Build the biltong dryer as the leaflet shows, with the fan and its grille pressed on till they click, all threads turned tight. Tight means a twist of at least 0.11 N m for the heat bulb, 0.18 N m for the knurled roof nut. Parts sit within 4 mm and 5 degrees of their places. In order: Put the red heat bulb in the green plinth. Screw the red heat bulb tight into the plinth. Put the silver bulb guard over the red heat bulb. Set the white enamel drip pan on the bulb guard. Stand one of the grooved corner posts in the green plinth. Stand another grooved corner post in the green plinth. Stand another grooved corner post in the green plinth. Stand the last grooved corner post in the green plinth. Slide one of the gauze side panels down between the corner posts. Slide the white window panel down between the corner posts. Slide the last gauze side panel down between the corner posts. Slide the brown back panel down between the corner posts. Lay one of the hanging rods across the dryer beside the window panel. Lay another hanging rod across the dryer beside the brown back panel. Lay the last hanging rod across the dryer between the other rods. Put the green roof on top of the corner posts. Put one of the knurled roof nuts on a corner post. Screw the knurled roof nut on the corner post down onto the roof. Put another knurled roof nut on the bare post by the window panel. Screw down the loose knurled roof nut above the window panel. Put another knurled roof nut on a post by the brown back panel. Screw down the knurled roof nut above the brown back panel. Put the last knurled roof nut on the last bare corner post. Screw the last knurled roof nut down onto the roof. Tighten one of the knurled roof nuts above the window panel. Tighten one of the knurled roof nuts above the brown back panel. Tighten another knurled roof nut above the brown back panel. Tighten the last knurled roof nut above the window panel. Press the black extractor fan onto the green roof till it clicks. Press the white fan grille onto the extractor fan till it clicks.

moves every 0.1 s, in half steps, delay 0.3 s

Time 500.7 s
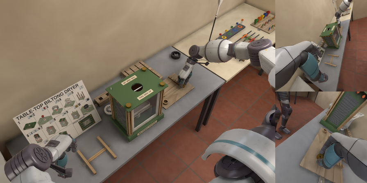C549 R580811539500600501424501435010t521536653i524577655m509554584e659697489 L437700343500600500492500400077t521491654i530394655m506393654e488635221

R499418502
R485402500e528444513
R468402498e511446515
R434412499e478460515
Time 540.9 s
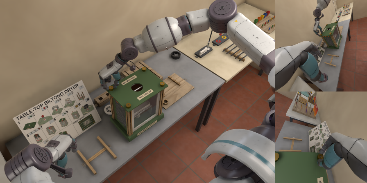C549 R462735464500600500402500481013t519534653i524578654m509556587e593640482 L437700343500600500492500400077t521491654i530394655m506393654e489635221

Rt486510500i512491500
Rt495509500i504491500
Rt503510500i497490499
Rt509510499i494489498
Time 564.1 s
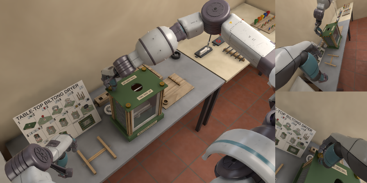C549 R463735464500600500440500580014t518541652i533578653m509574654e582638475 L438700343500600500492500400077t521491654i530394655m506393654e488635221

R494504498500514500500
R494504498500522500500i499490497m499492496
R492504498500522500500
R492504498500514500500
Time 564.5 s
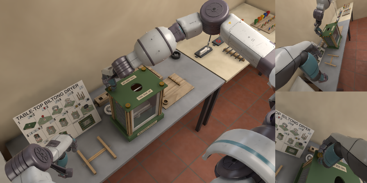C549 R463735464500600500446500584012t519542652i533579653m509569652e580637473 L438700343500600500492500400077t521491654i530394655m506393654e488635221

Rm500494497
hold
hold
R498502501500500500500t513526490i497489496
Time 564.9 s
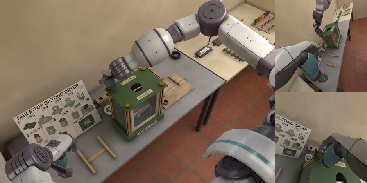C549 R463735464500600499456501590011t519542652i534579653m508568652e578638472 L437700343500600500492500400077t521491654i530394655m506393654e488635221

hold
hold
hold
Rt513523492i498489497m500495498
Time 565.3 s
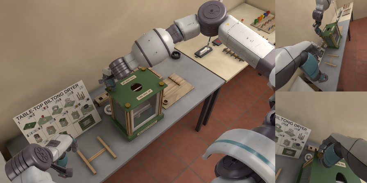C549 R463735464500600499455501590011t519542652i534579653m508568652e578638472 L438700343499600500492500400077t521491654i530394655m506393654e488635221

Rt506510497i499495499m500498499
Rt499500500i499500500m500500499
Rt500499500i500501500m500501500
hold
Rt501500500i500501500m500501500
Rt502500500i500502500m500503500
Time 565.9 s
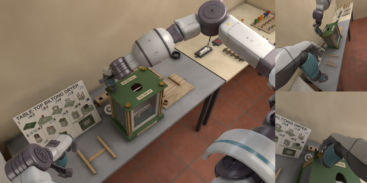C549 R463735464500600500455500589013t518541652i534580654m508569652e578638472 L437700343500600500492500400077t521491654i530394655m506393654e488635221

Rt503494500i500506500m500509501
Rt504490500i500509501m500517502
Rt505489500m501518502
Rt504491501m501510502
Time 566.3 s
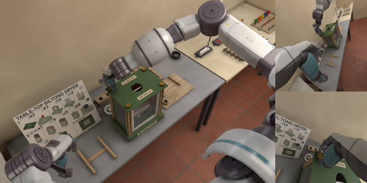C549 R463735464500600499456500590018t517538652i533582654m508571652e578638472 L437700343500600500492500400077t521491654i530394655m506393654e488635221

Rt503494501i500501500m501501501
Rt501499501i500498500m500499501
Rt499505500m500499500
Rt499517497i499494499m499495498
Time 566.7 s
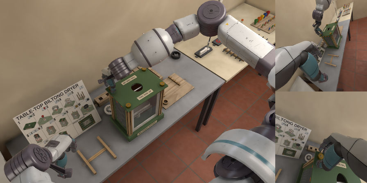C549 R462735464500600499456500590042t522527653i533590655m509588654e578638472 L437700343500600500492500400077t521491654i530394655m506393654e488635221

Rt501527493i499489497m499489496
Rt502527492i499488497m499488496
R500498500t499490502i501503501m501504502
R498494501500502500500t499486503
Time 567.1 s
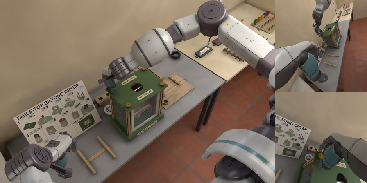C549 R463735464500600499456501590029t522536652i533586654m509585653e578638472 L437700343500600500492500400077t521491654i530394655m506393654e488635221

R498490501t499484503i501503501m501509503
R500490500t499493501m500503501
R502492499t500501500
Rm500499500
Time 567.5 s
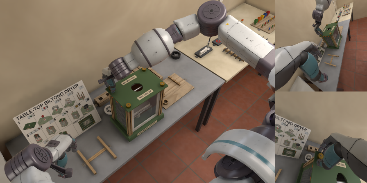C549 R462735464500600499456500590034t521531653i534586654m509585654e578638472 L437700343500600500492500400077t521491654i530394655m506393654e488635221

hold
Ri500499500
hold
R500502500500498500500
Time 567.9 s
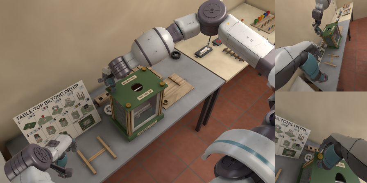C549 R463733464500600499457501590037t521529653i534587655m509587655e578637472 L437700343500600500492500400077t521491654i530394655m506393654e488635221

R500500500500494500500
R502500501500488500500
R501500502500478500500
R499500502500472500500
R499500502500466500500e523494514
R500500500500464500500
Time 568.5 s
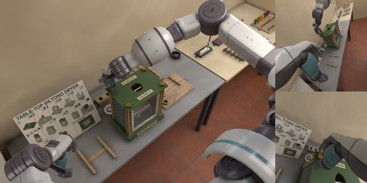C549 R463733464500600500453501588036t522530653i534586655m509586655e579637473 L437700343500600500492500400077t521491654i530394655m506393654e488635221

R500500500500462500500
R500504500498464499500
R501502502498464501500e528502518
R499500502498464501500
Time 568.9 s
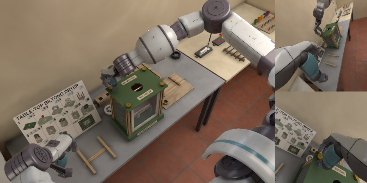C549 R463733464501600500434500575036t522530653i534586655m509586655e584636475 L437700343500600500492500400077t521491654i530394655m506393654e488635221

R499498502499462502500
R501502502500462500500
R500502500498464499500
R499500502498464499500e516504510
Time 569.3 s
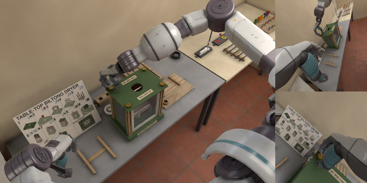C549 R463733464501600500417500556036t522530653i534586655m509586655e589636479 L437700343500600500492500400077t521491654i530394655m506393654e488635221

R499500502498464499500
R500500500498464501500
R500500500498468501500e513512507
R501502502499476502500
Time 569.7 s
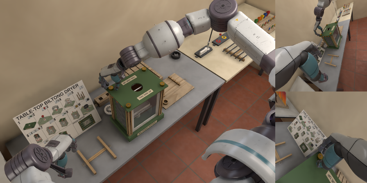C549 R463734464501600501405501533036t522530653i534586655m509586655e592638481 L437700343500600500492500400077t521491654i530394655m506393654e488635221

R499506502500484500500
R501512498
hold
hold
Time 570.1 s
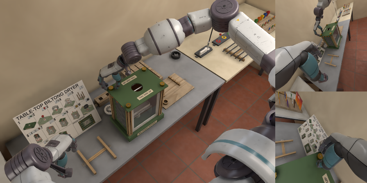C549 R463733465500600501401500511036t522530653i534586655m509586655e595640483 L437700343500600500492500400077t521491654i530394655m506393654e489635221

hold
Rt500501500m500499500
Rt500505500i500496500m500496500
Ri500495500m500495500
Rt500505500i500495500m500495500
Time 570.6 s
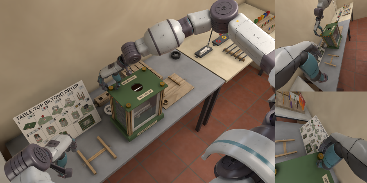C549 R463735464500600500400500508036t521530653i534586655m509586655e595641483 L437700343500600500492500400077t521491654i530394655m506393654e488635221

Rt500505500i499501500m500495500
Rt500505500m500495500
R502502501t500505500m500495500
Rt500505500m500494500
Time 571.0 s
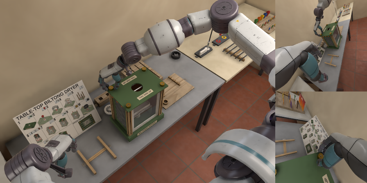C549 R462735464500600500400500508027t522535653i534583655m509581655e595641483 L437700343500600500492500400077t521491654i530394655m506393654e488635221

Rt500506498i500495499m499496498
Rt501517495i499490498m499492496
Rt502527490i499486496m499487493
Rt502527490i499489497m499486494
R498504499t502527490i499490497m499485494
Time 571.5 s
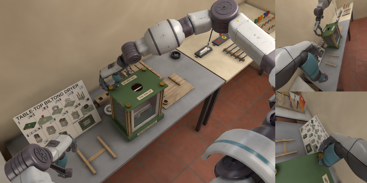C549 R463735464500600500400500508021t522539654i533584655m509577655e595641483 L437700343500600500492500400077t521491654i530394655m506393654e488635221

R498504499t502524492i499492498m499486495
R498506499t502526490i498490497m499485494
R498506499500508500500
R498506499500520500500
R498506499500528500500
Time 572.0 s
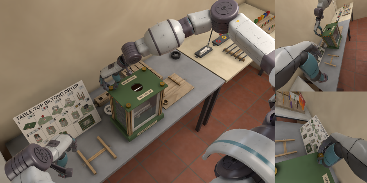C549 R463735464500600500400500508015t522541653i534578653m509576654e595641483 L437700343500600500492500400077t521491654i530394655m506393654e488635221

R498506499500530500500e487484493
R496506499502530501500
R498506501502530501500
R498506501500530500500t507527490
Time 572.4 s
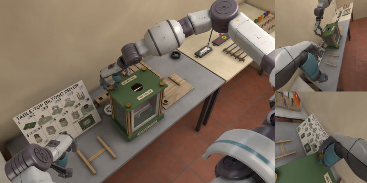C549 R463735464500600500402500519015t520542653i533578653m508575654e594640482 L437700343500600500492500400077t521491654i530394655m506393654e488635221

R498504501500532500500
R498504501500526500500e484494490
R498504501500520500500t510527490
R498504501500514500500
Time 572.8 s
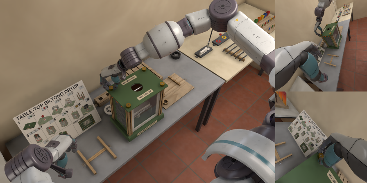C549 R463735464500600500407500538014t517542652i533576653m508576654e591638481 L437700342500600500492500400077t521491654i530394655m506393654e488635221

R498504501500512500500t512527490
R498504501500512500500
R498504501501512498500
R498504501501512498500t513527490m500485493
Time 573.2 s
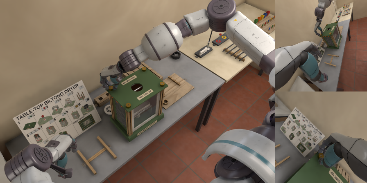C549 R463735464500600500413500550014t516542652i534576653m508576654e589637479 L437700342500600500492500400077t521491654i530394655m506393654e488635221

R498504501500512500500
R498502499500500500500
Rt514528490
hold
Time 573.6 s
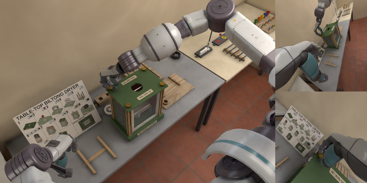C549 R463735464501600500417500556014t516542652i534576653m508576654e588637479 L437700343500600500492500400077t521491654i530394655m506393654e488635221

R498502499
Rt514527490
R498500499500500500500
hold
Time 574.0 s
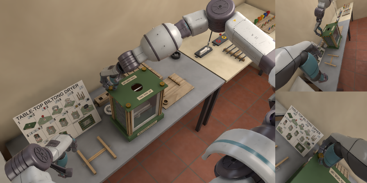C549 R463735464501600500416500555014t517541652i534577653m509576654e588637479 L437700343500600500492500400077t521491654i530394655m506393654e488635221

Rt515528490i498490497
hold
Rt514527491m499486494
Rt506513496i498495498m500493497
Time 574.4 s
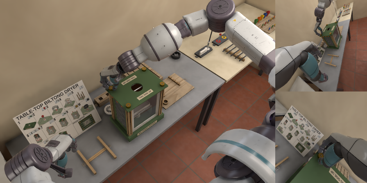C549 R463735464501600500416500554015t518541652i534577653m509576654e589637479 L437700343500600500492500400077t521491654i530394655m506393654e488635221

Rt499500500i499500500m500500501
Rt499499500i500501500m500501500
Rm500501500
Rt501500500i500501500m500501500
Rt501499500i500502500m500502500
Rt502495500i500506500m500507500
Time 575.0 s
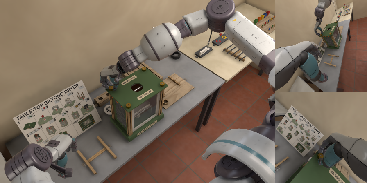C549 R463735464501600500416500555018t517539653i533578654m509576655e588637479 L437700343500600500492500400077t521491654i530394655m506393654e488635221

Rt504490500i500509501m500511500
Rt505489500
Rt504491500
Rt501498500m501500500
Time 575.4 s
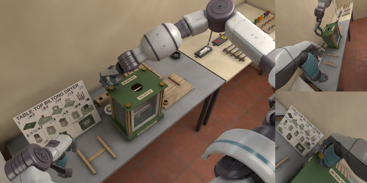C549 R463735464501600500416500555025t518536653i534583654m508581655e588637479 L437700343500600500492500400077t521491654i530394655m506393654e488635221

Rt500502500i500502500
R500500500m500498500
R500494500i500502500
R500492500
Ri500499500
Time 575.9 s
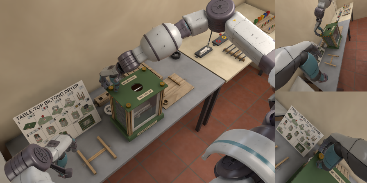C549 R463735464500600500416500555040t522528653i534588654m509587655e588637479 L437700343500600500492500400077t521491654i530394655m506393654e488635221

Ri500498500
Ri500497500
hold
hold
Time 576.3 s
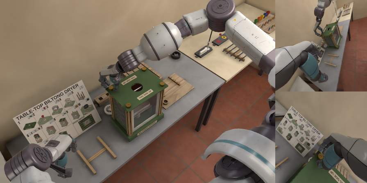C549 R463734464501600500416500555038t522529653i534589654m509586655e589637479 L437700343500600500492500400077t521491654i530394655m506393654e488635221

hold
R500496500
R500482500
R499464502
R499450502e509470498
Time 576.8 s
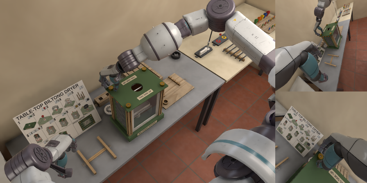C549 R463734464501600500416500555037t522529653i534586654m509586655e589637479 L437700343500600500492500400077t521491654i530394655m506393654e488635221

R503448503e513466499
R517464513500496500500
R534486528500490500500
R558504548498482499500e570502535
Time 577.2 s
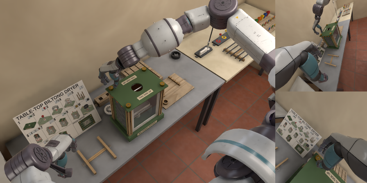C549 R463726464500600500416500555037t522529653i534586654m509586655e590633479 L437700343500600500492500400077t521491654i530394655m506393654e488635221

R576506565498476499500e590502542
R595508581498470499500e612504546
R606514585498466499500e623512544
R611510591498466501500e626516539
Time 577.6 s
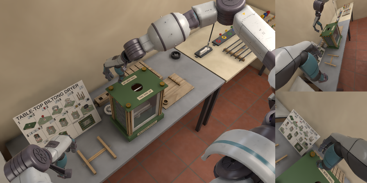C549 R471723470501600501412500547037t522529653i534586654m509586655e598631483 L437700342500600500492500400077t521491654i530394655m506393654e488635221

R607510590498466501500e622520532
R597512581498470499500
R581510569498474499500
R559506551498480499500
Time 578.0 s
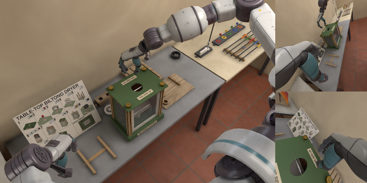C549 R492725488500600501403500526037t522529653i534586654m509586655e622632491 L437700343500600500492500400077t521491654i530394655m506393654e489635221

R539504533498488499500
R517502515501494498500
R503500505501498498500e501496498
R499502498e494494498
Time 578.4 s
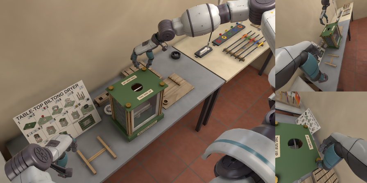C549 R507727501499600500400499509037t522529653i534586654m509586655e641638495 L437700343500600500492500400077t521491654i530394655m506393654e489635221

hold
hold
hold
hold
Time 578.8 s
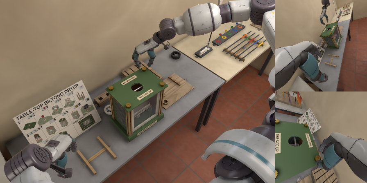C549 R508727502500600500400500508037t522529653i534586654m509586655e643639495 L437700343500600500492500400077t521491654i530394655m506393654e489635221

hold
R500502500
R500510500
R501520502
R503526503
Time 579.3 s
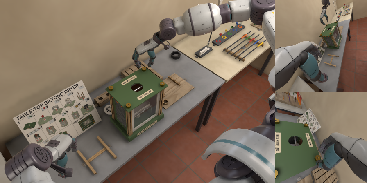C549 R508727502500600500400500508037t522529653i534586654m509586655e643639495 L437700343500600500492500400077t521491654i530394655m506393654e488635221

R501526502500498500500
R500522500
R500520500
R500512500
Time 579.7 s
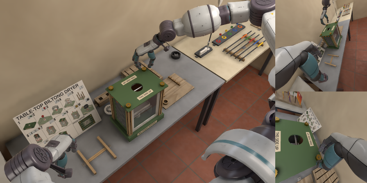C549 R508731502500600500400500508037t522529653i534586654m509586655e642641496 L437700343500600500492500400077t521491654i530394655m506393654e488635221

R500506500
hold
hold
hold
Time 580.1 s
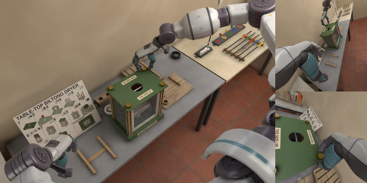C549 R508734502500600500400500507037t522529653i534586654m509586655e642643496 L437700343500600500492500400077t521491654i530394655m506393654e488635221

Rt500502500i500497500m500496500
Rt500504500i500496500m500495500
Ri500496500m500494500
Rt499504500i500495500m500494500
Rt499503500i500496500m500494500
Rt500503500i500495500m500494499
